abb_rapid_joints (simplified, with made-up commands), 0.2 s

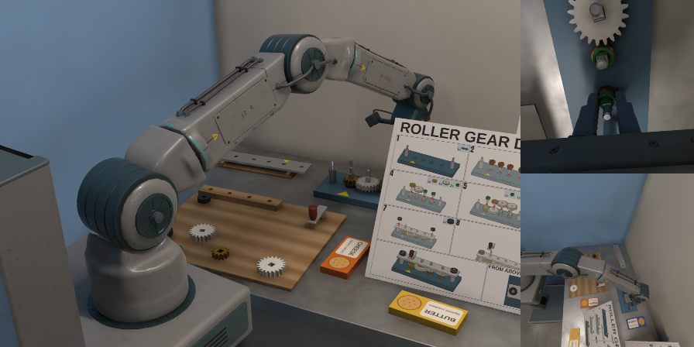R joints 7 67 -10 52 10 62 67, 736 -129 42, 0 0 -100, 99 13 0, 20. Torso joints 596. Base. Camera -538 -693 765, 72 54 -44, 58 -81 -5
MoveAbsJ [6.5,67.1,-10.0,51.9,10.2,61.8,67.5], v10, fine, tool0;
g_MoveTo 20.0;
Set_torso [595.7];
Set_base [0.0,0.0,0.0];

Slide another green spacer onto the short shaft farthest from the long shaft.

MoveAbsJ [6.5,67.5,-10.0,51.9,10.2,61.5,67.5], v20, fine, tool0;
g_MoveTo 9.1;
